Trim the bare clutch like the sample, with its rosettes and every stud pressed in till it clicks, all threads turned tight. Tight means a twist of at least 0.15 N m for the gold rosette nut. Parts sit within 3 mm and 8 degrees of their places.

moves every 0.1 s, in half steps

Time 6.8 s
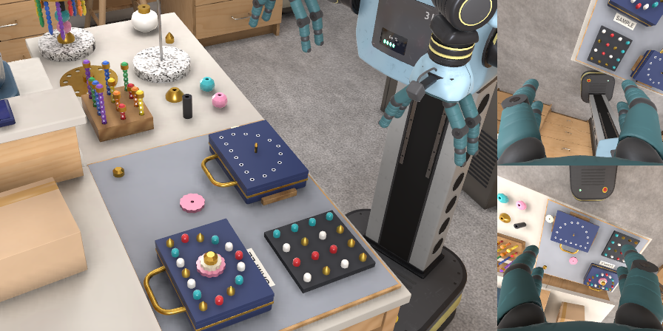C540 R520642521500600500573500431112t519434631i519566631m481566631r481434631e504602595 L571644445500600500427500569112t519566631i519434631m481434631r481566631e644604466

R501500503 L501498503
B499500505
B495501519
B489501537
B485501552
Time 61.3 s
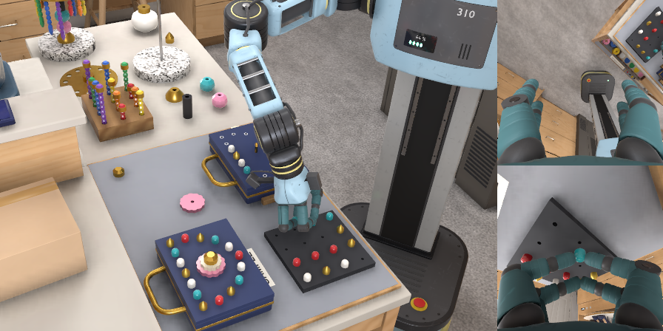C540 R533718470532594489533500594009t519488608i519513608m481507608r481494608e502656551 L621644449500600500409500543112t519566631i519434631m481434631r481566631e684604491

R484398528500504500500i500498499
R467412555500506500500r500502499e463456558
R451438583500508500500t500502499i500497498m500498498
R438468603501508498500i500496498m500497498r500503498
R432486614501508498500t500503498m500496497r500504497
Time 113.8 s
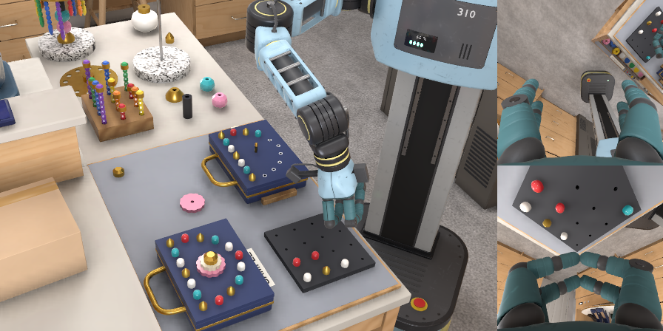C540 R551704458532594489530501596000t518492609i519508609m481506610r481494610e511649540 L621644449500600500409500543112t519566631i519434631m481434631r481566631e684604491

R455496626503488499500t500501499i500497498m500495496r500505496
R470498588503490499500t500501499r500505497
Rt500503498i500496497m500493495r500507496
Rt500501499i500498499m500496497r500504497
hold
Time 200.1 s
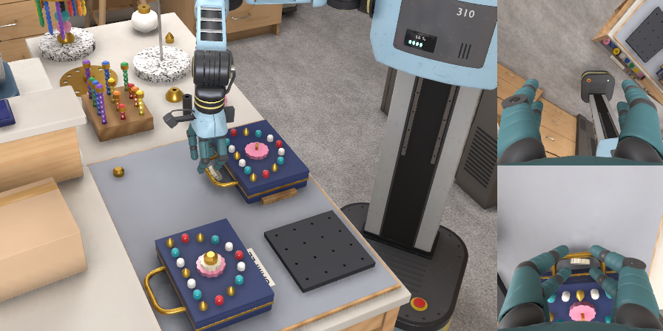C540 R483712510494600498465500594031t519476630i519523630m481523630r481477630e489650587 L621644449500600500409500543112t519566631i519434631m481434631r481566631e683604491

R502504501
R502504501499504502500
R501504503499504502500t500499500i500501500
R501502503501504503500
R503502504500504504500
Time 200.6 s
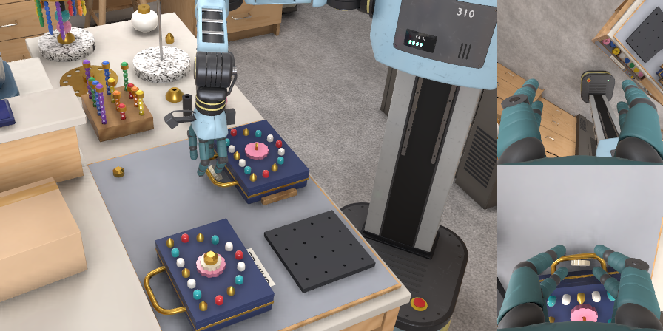C540 R483713510493600497467500595039t519473631i519527631m481527631r481473631e489650587 L621644449500600500409500543112t519566631i519434631m481434631r481566631e683604491

R504502502499504502500
R502502501499504502500
hold
hold
hold
R504508502
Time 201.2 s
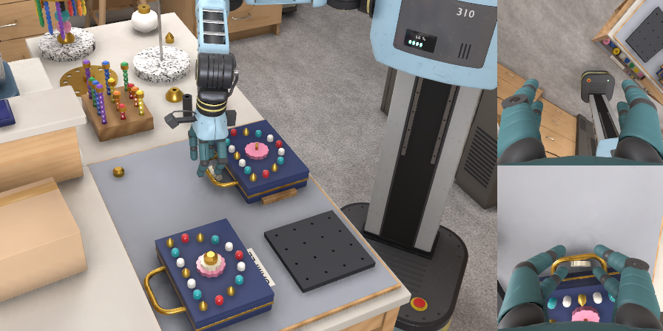C540 R483714510492600497470500595039t519473631i519527631m481527631r481473631e489650587 L621644449500600500409500543112t519566631i519434631m481434631r481566631e683604491

R504516502
R503522504
R501520503
R502516501
R502514501
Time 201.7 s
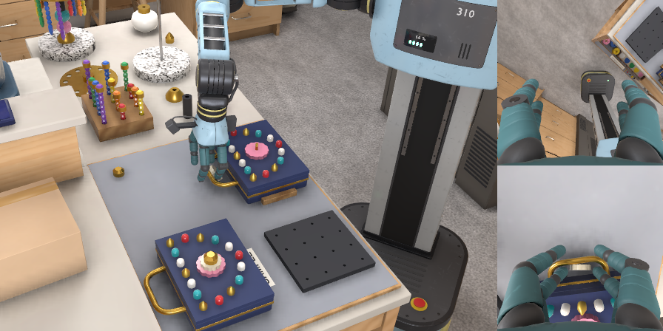C540 R483718510492600497469500595039t519473631i519527631m481527631r481473631e489651587 L621644449500600500409500543112t519566631i519434631m481434631r481566631e683604491

R500510500
Rr500498501
hold
Rr500497501
Rr500496501
hold
Rr500495501
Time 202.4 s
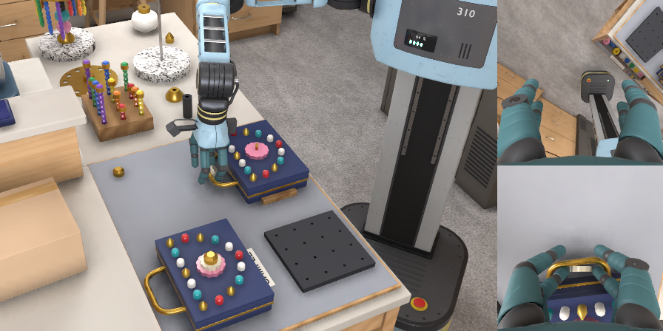C540 R483719510492600498469500595039t519473631i519527631m481527631r481475631e489651587 L621644449500600500409500543112t519566631i519434631m481434631r481566631e683604491

Rm500502501
R500502500t500505500i500495500m500496500r500503500
Rr500504500
R500504500t500505500i500495500m500495500r500504500
Rt500505500i500495500m500500501r500499500
Rt500505500i500495500m500500499
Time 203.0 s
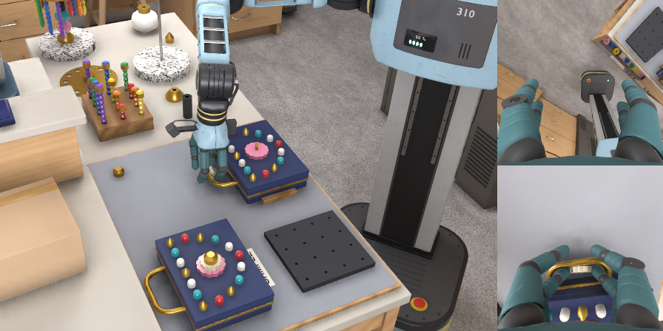C540 R483719510492600497469500595027t519479631i519522631m481525632r481477631e489651587 L621644449500600500409500543112t519566631i519434631m481434631r481566631e683604491

Rt500505500i500495500m500500499
Rt500505500i500495500
Rt500505500i500495500
Rt500505500i500495500m500501500
Rt500505500i500495500
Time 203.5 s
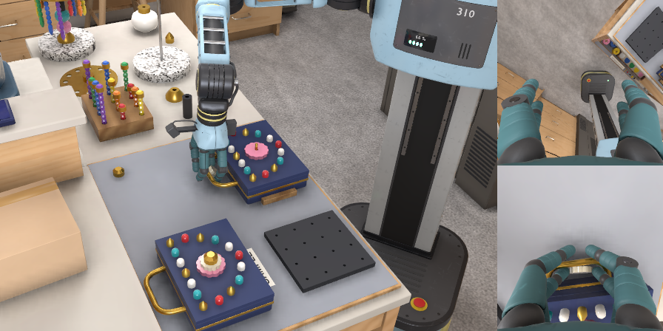C540 R483720510492600497469500595011t519487631i519514631m481526631r481476631e489651587 L621644449500600500409500543112t519566631i519434631m481434631r481566631e683604491

Rt500505500i500495500
Rt500505500i500495500
Rt500505500i500495500
Rt500504500i500495500
Rt500501500i500497500
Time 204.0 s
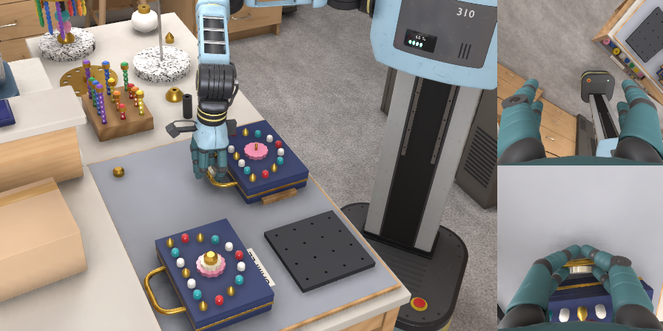C540 R483720510492600497470500595000t519494631i519508631m481527631r481476631e489651587 L621644449500600500409500543112t519566631i519434631m481434631r481566631e683604491

R502496501t500503498i500495497m500495499r500505499
R502492501i500496497
R502486501t500502499
R501482503t500502499
R501476503
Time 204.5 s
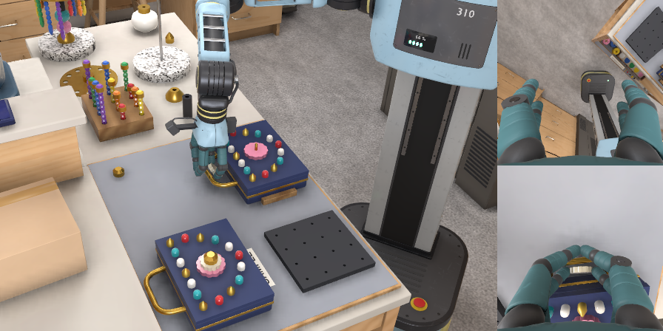C540 R483718510492600497470500595000t519494630i519507630m481525631r481477631e489651587 L621644449500600500409500543112t519566631i519434631m481434631r481566631e683604491

R502468501
R502456501
R497446496
R481446488
R465454477
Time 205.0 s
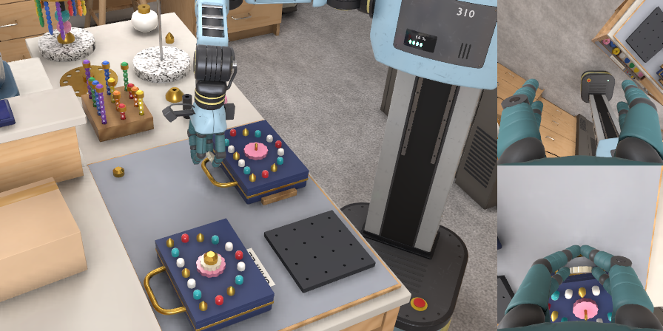C540 R481709509492600497470500595000t519494630i519507630m481525631r481477631e489649587 L621644449500600500409500543112t519566631i519434631m481434631r481566631e683604491

R448470466e501488458
R440486460e504492448
R436502458e506498445
R440516460e510506442
R453536469e510512451
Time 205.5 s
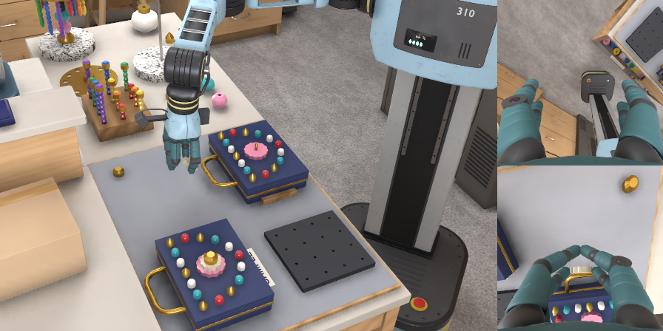C540 R470707501492600498470500595000t519494630i519507630m481525631r481477631e490648577 L621644449500600500409500543112t519566631i519434631m481434631r481566631e684604491

R468552479
R484558492
R495552497
R500534500
hold
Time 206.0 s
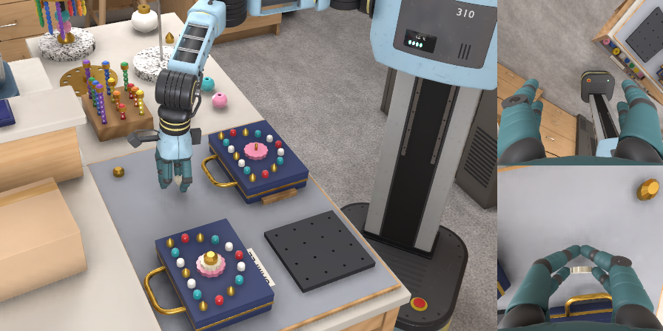C540 R466718498492600498470500595000t519494630i519507630m481525631r481477631e492651572 L621644449500600500409500543112t519566631i519434631m481434631r481566631e683604491

hold
Rt500501499i500497499
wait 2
Rt500502500
hold
R501500503
R501504503t500502499
R497508501i500496499
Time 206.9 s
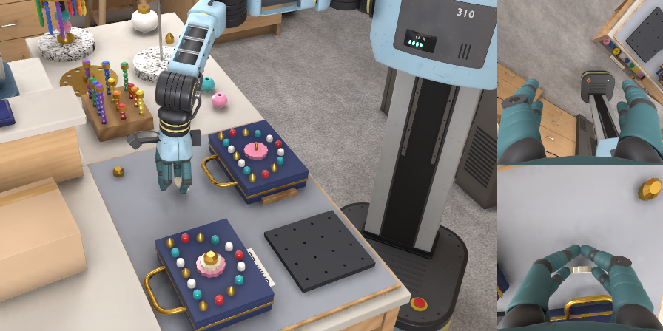C540 R465718498492600497470500595000t519494631i519507630m481525631r481477631e492652573 L621644449500600500409500543112t519566631i519434631m481434631r481566631e683604491

R492512498
R487512495
R482512495
R482512495
R484512496
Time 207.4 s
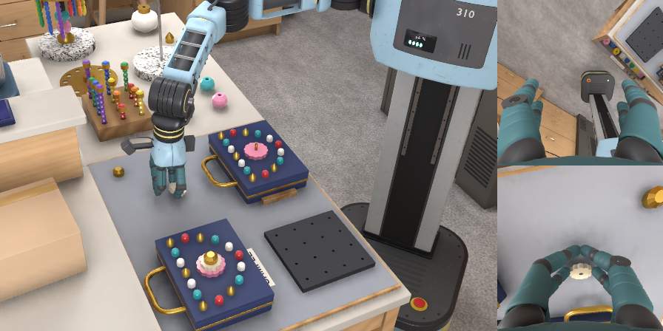C540 R463721497492600498470500595000t519494631i519507631m481525630r481477631e492653570 L621644449500600500410500543112t519566631i519434631m481434631r481566631e683604491

R488510498
R492508498t500503499m500497500
R496506500i500496498
R498502499t500502500i500497500m500502501r500502501
hold
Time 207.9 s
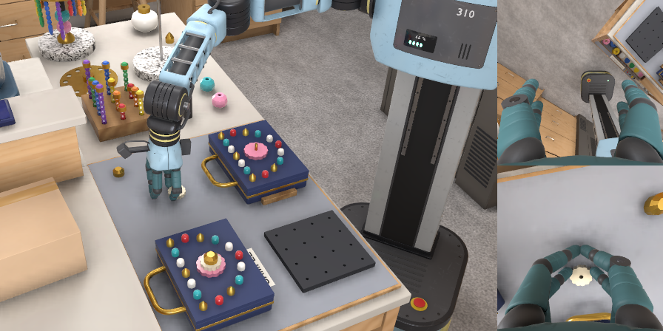C540 R461723496492600498469500595000t519494631i519507631m481523630r481480630e493654568 L621644449500600500409500543112t519566631i519434631m481434631r481566631e683604491

Rt500502499i500496499m500497500r500502500
Ri500495497m500495499r500502499
Rt500504498i500494497m500494499r500503499
Rt500504499
Ri500495498
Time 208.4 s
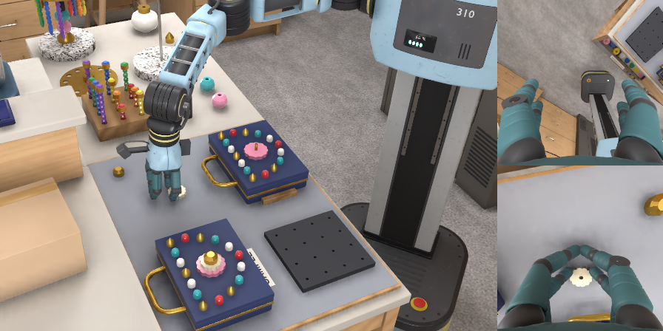C540 R460723496492600498470500595000t519494631i519507631m481522631r481481630e493654568 L621644449500600500410500543112t519566631i519434631m481434631r481566631e683604491

Rt500498500i500501500m500498500r500501500
Rt500486500i500513500m500504500r500494500
Rt500476500i500523500m500508500r500489500
Rt500478500i500522500m500509500r500489501
Rt500488500i500514500
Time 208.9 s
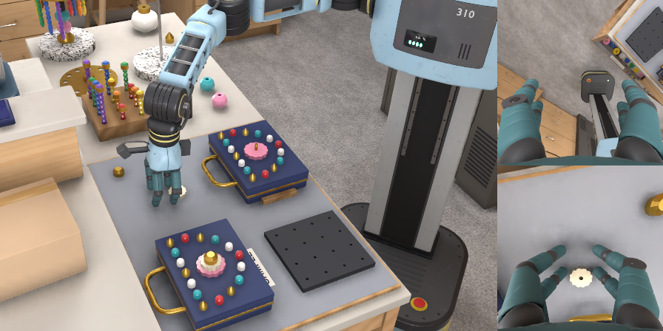C540 R460723496492600498470500595040t519471631i519527631m481529631r481471631e493654568 L621644449500600500409500543112t519566631i519434631m481434631r481566631e683604491

hold
hold
hold
R507482504
R512462506
R530454511504500488500
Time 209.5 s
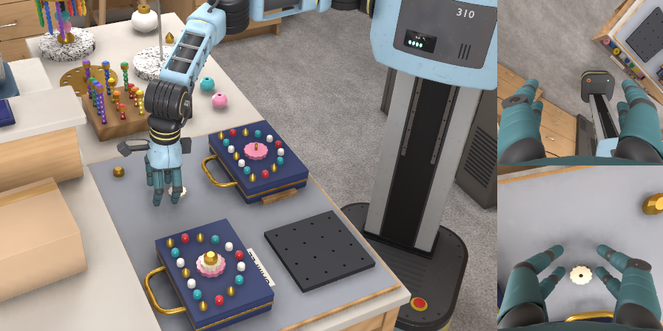C540 R461722496492600497470500595045t519469631i519531631m481531631r481469631e493653569 L621644449500600500409500543112t519566631i519434631m481434631r481566631e683604491

R548462516507500474500
R562472519510500463500
R564482520512500459500
R549488514510498467500
R528494510
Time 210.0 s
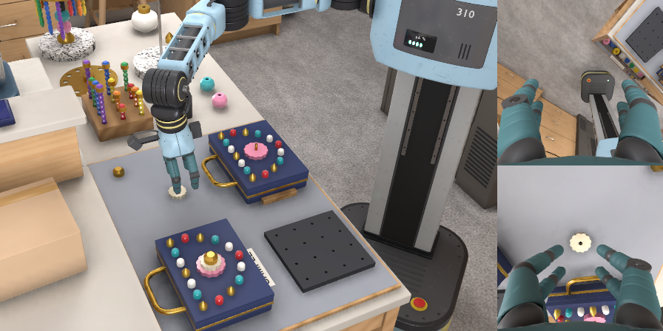C540 R472715500513599504470500595045t519469631i519531631m481531631r481469631e493652569 L621644449500600500409500543112t519566631i519434631m481434631r481566631e683604491

hold
R505498503
hold
hold
Rt500498500i500501500m500501501r500499500
Rt500491502i500508502m500508503r500492502
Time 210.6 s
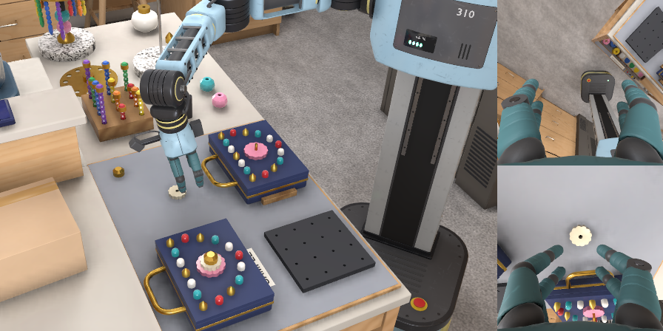C540 R473715500516599505469500595047t519468632i519531631m481532631r481469631e493652569 L621644449500600500409500543112t519566631i519434631m481434631r481566631e683604491

Rt500480502i500520502m500520502r500479502
Rt500472500i500529500m500529500r500470500
Rt500475498i500527498m500527498r500473498
hold
Rt500493498i500509498
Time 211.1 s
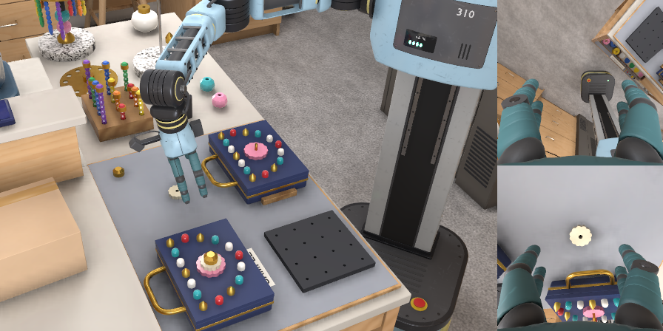C540 R473715500516599505469500595112t519435632i519564632m481564632r481436632e493652569 L621644449500600500409500543112t519566631i519434631m481434631r481566631e683604491

hold
hold
R502500501500502500500t500510500i500490500m500491500r500509500
R502504501t500513500i500488500m500488500r500511500
R502506501t500512500i500489500r500511500
R503506504500502500500t500511499i500489499m500490499r500510499
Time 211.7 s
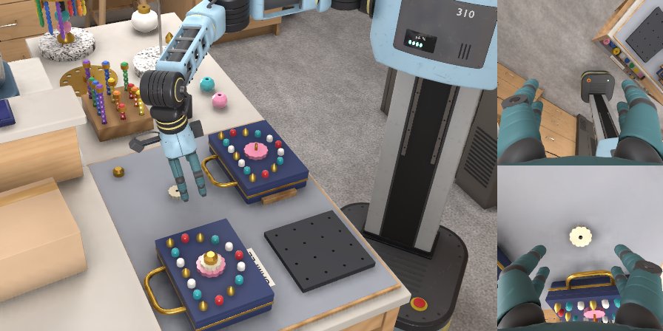C540 R473715500517598505470500595095t519445631i519556631m481557632r481443632e493653569 L621644449500600500409500543112t519566631i519434631m481434631r481566631e683604491

R503504504t500512496i500489499m500490499r500510499
R501504503500502500500t500512490i500489494m500489497r500510496
R502506501500502500500t500518483i500487487m500488489r500512489
R502506501t500514485i500484483m500483483r500517482
R502506501500502500500t500505494i500487486m500485484r500514484
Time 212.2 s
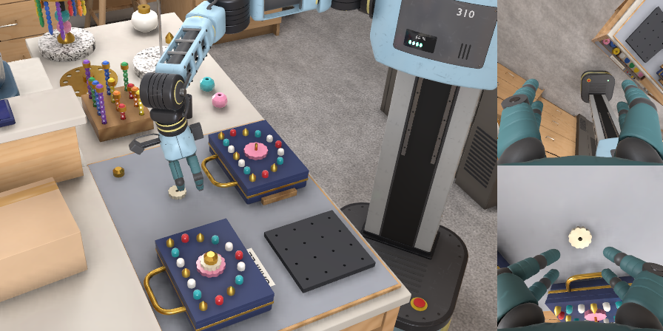C540 R473717500517598505471500596049t519470615i519535620m481537623r481463622e493653568 L621644449500600500409500543112t519566631i519434631m481434631r481566631e683604491

R501504503t500503496i500495494m500496493r500504493
R501504503500502500500t500502498i500497496m500496495r500504495
R501504503t500506497i500492497m500493498r500508498
R502506501500502500500t500500499i500498498m500497497r500502498
R504506502t500499500r500500499
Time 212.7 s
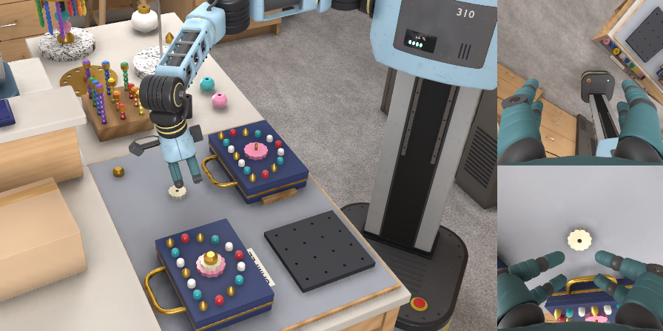C540 R473718501517598505472500596034t519475611i519525612m481526613r481474612e493654568 L621644449500600500409500543112t519566631i519434631m481434631r481566631e683604491

R504506502500502500500
R502504501m500501500
R501504503i500501500
R502504501499502502500
R501506503
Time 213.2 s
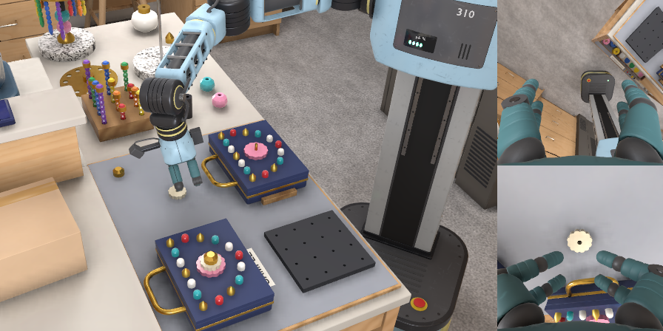C540 R473720500517598505473500596038t519473611i519527612m481527612r481473612e493654568 L621644449500600500409500543112t519566631i519434631m481434631r481566631e683604491

R502506501500502500500
R501506503500502500500
R502504501500502500500
hold
hold
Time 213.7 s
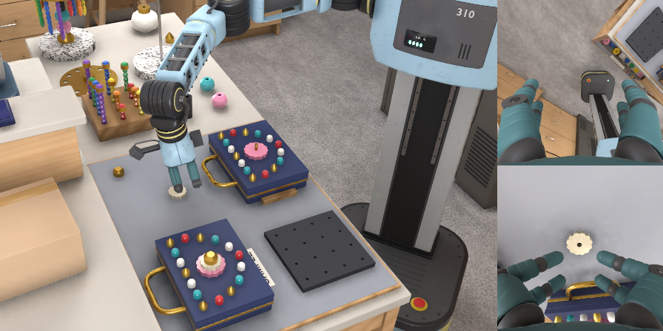C540 R473721500517598504475500597038t519473611i519527612m481527612r481473612e493655568 L621644449500600500409500543112t519566631i519434631m481434631r481566631e683604491

hold
R503514504
R501530503
R501538503
R502536501
R502524501
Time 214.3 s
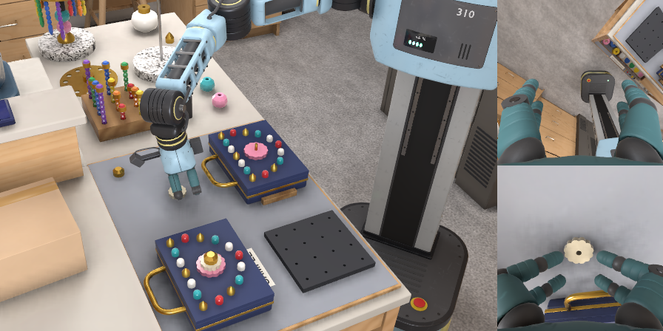C540 R473726501517598505475500597038t519473611i519527612m481527612r481473612e494657567 L621644449500600500409500543112t519566631i519434631m481434631r481566631e683604491

R504512502
R502504501
hold
R502504501t500499501
hold
Rt500503498i500497498m500498498r500503498
hold
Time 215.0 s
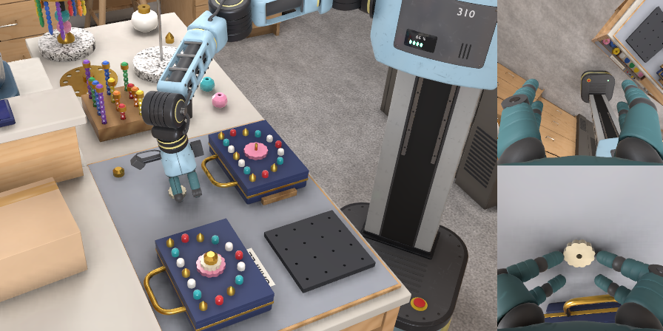C540 R473728501516599504475500597037t519473611i519527611m481527611r481473611e494657567 L621644449500600500409500543112t519566631i519434631m481434631r481566631e683604491

Ri500497498m500498498r500503498
Rt500504499i500496499m500497498r500503498
Rt500499500i500500501m500496499r500503499
Rt500499500m500496499r500505499
Rm500495500r500505500
Rm500495500r500505500
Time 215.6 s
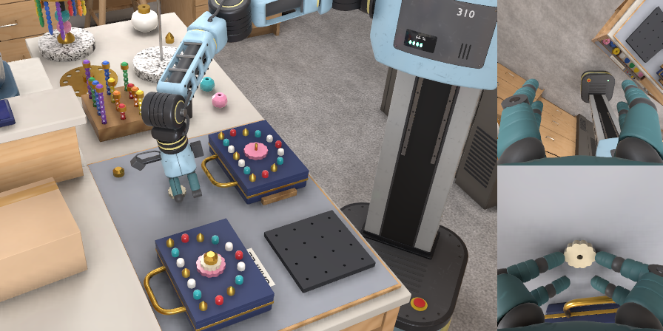C540 R473728501517599504475500597034t519475610i519525610m481521609r481480609e494657567 L621644449500600500409500543112t519566631i519434631m481434631r481566631e683604491

Rm500495500r500505500
Rm500495500r500505500
Rm500495500r500505500
Rm500495500r500505500
Rm500495500r500505500
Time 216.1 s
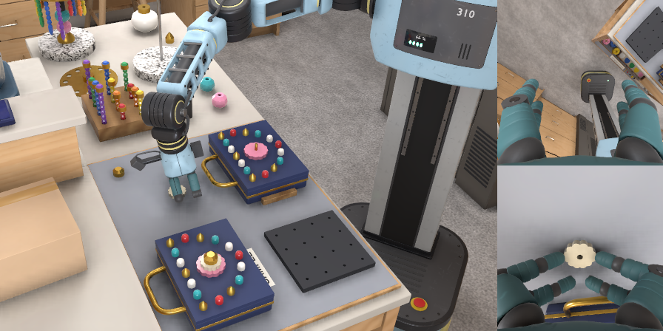C540 R473728501517599504475500597034t519475609i519525610m481514609r481487609e494657567 L621644449500600500409500543112t519566631i519434631m481434631r481566631e683604491

Rm500495500r500505500
Rm500495500r500505500
Rm500495500r500505500
Rm500495500r500505500
Rt500501499i500498499m500499499r500501499
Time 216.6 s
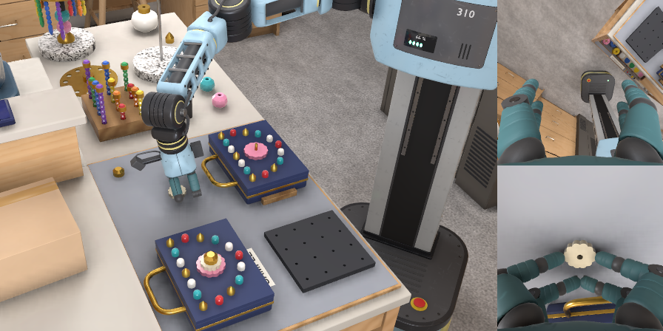C540 R473728501517599504475500597034t519475609i519525610m481507609r481493609e494657567 L621644449500600500409500543112t519566631i519434631m481434631r481566631e683604491

Rt500503499i500496498m500498498r500501498
hold
Rt500503499i500496498m500497498r500503498
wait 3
R501490503
R502476501
R502450501500502500500
R502420501
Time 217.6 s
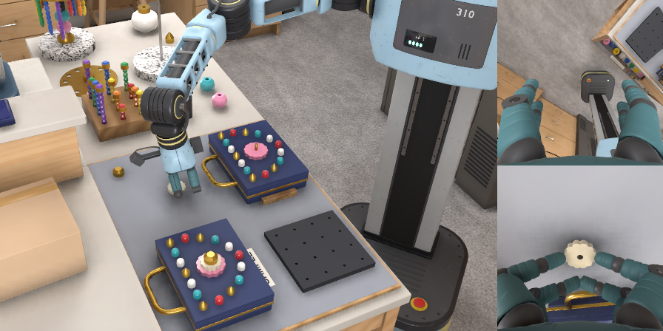C540 R473725500517598504475500597032t519476609i519524609m481506608r481494608e493656568 L621644449500600500409500543112t519566631i519434631m481434631r481566631e683604491

R511396506
R525384513500502500500
R550398526500504500500
R580428541e485470564 Le498500499
R603460553501504498500
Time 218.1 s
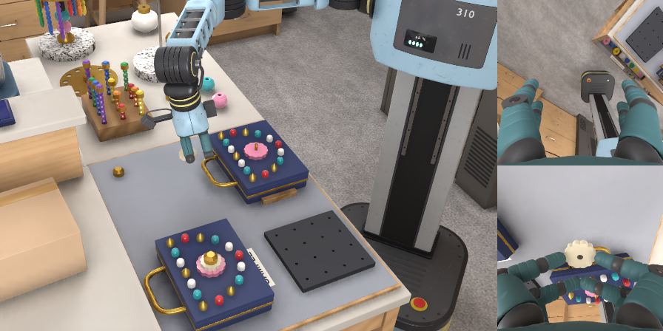C540 R481704505516599503477500597032t519476609i519524609m481506608r481494608e491649576 L621644449500600500409500543112t519566631i519434631m481434631r481566631e683604491

R617482561
R623494563502504496500
R624498564
R618504559502504496500
R608510553
